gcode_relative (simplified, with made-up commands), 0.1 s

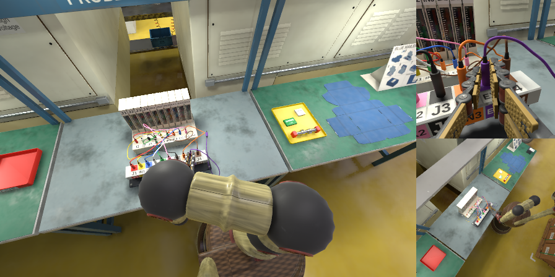R 418 178 141, 94 -32 -14, -32 -95 1, 12. Base. Camera 40 180 920, 50 -12 -85, -23 -97 0

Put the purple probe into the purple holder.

G91 G1 X0.0 Y0.0 Z0.0 A0.0 B0.0 C0.0 S23.4
